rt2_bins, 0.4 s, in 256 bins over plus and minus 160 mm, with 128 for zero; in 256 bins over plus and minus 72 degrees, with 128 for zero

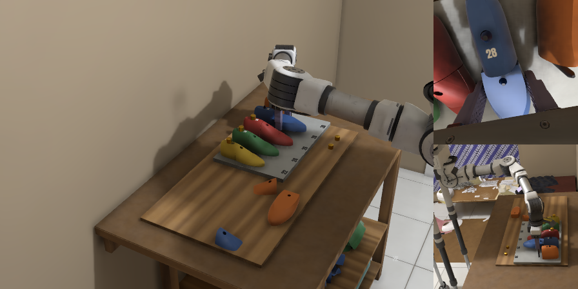R 737 -344 54, -1 -1 -100, -7 -100 1, 53. Base. Camera 199 1065 928, 41 -74 -54, -89 -46 -4

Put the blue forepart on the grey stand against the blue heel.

0 128 128 118 128 128 128 154 128 128 128
